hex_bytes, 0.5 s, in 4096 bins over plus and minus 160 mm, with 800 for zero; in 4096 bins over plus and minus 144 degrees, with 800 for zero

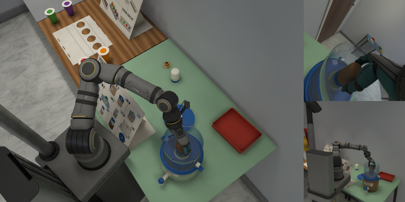R 56 948 334, 0 100 0, 39 0 -92, 60, tips 12 3 104, 17 76 105, 4 75 105. Base. Camera 1199, -6 87 49, 100 7 0

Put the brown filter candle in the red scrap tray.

7FD8038098027FCB683F2800800800800800800800800800800800800
